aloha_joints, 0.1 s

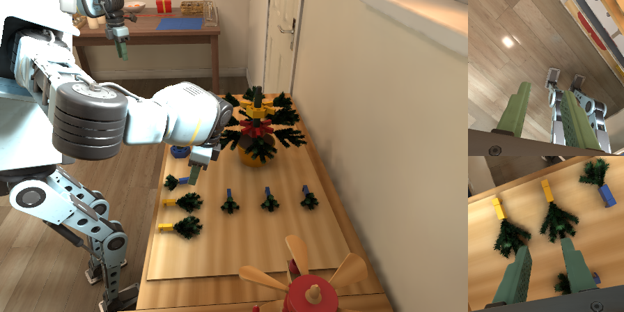R joints 78 95 -84 117 -83 77 -121, 263 -462 149, -22 19 -96, 64 77 0, 34. L joints 96 61 -79 126 -93 95 66, 377 266 244, -1 0 -100, 3 -100 0, 34. Torso joints 478. Base. Camera -39 -1032 700, 49 63 -61, 79 -61 0
[1.672, 1.070, -1.372, 2.204, -1.618, 1.651, 1.156, 0.31, 1.368, 1.662, -1.468, 2.038, -1.442, 1.352, -2.117, 0.31, 0.478, 0.000, 0.000, 0.000]

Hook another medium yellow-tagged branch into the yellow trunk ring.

[1.669, 1.069, -1.374, 2.201, -1.620, 1.649, 1.154, 0.31, 1.366, 1.764, -1.645, 2.098, -1.498, 1.234, -2.247, 0.31, 0.479, 0.000, 0.000, -0.001]
